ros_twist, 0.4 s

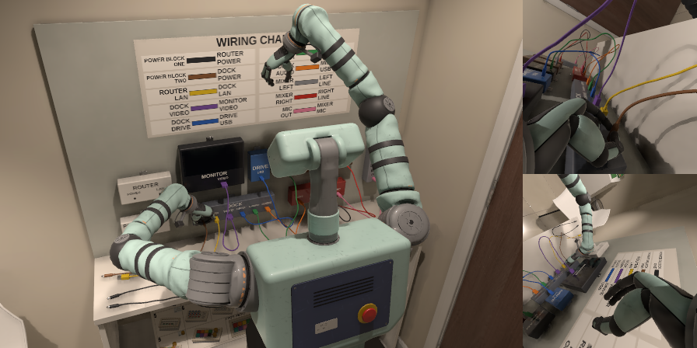R 523 -82 621, 45 -30 -84, 28 94 -18, 31, tips 13 17 105, 17 61 105, 4 61 105. L 621 155 96, 37 0 -93, 0 100 0, 0, tips 17 -30 91, 15 -47 91, 5 -38 52. Base. Camera -511 346 921, 82 -30 -48, -34 -94 1

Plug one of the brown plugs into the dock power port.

right_twist: {linear: {x: -0.001, y: -0.001, z: 0.000}, angular: {x: 0.00, y: 0.00, z: 0.00}}
right_gripper: {position: 0.031}
right_thumb: {thumb_x: 0.000, thumb_y: 0.000, thumb_z: 0.000}
right_index: {index_x: 0.000, index_y: 0.000, index_z: 0.000}
right_middle: {middle_x: 0.000, middle_y: 0.000, middle_z: 0.000}
left_twist: {linear: {x: 0.014, y: 0.004, z: 0.000}, angular: {x: 0.00, y: 0.00, z: 0.00}}
left_gripper: {position: 0.000}
left_thumb: {thumb_x: 0.000, thumb_y: 0.000, thumb_z: 0.000}
left_index: {index_x: 0.000, index_y: 0.000, index_z: 0.000}
left_middle: {middle_x: 0.000, middle_y: 0.000, middle_z: 0.000}
cmd_vel: {linear: {x: 0.000, y: 0.000}, angular: {z: 0.000}}
